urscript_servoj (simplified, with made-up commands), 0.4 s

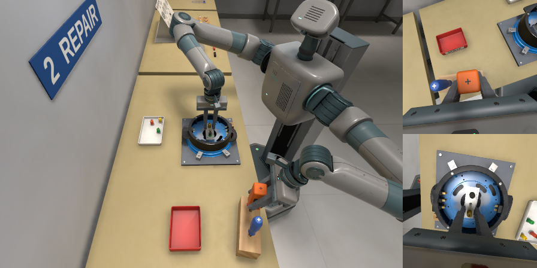R joints 110 22 -104 123 -78 75 29, 452 -40 83, 0 0 -100, 93 -36 0, 28. L joints 118 82 -101 128 -83 77 -166, 497 385 156, 35 -22 -91, -54 -84 -1, 42. Torso joints 575. Base. Camera 809 615 839, -29 -61 -74, -92 40 3
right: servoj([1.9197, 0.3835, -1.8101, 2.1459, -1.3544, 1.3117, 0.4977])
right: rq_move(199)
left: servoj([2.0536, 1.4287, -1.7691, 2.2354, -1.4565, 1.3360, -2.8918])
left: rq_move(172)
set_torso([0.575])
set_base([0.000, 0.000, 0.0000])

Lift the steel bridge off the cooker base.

right: servoj([1.9173, 0.3832, -1.8131, 2.1461, -1.3553, 1.3123, 0.4976])
right: rq_move(255)
left: servoj([2.0472, 1.4309, -1.7708, 2.2369, -1.4608, 1.3309, -2.8930])
left: rq_move(192)
set_base([0.000, 0.000, 0.0001])
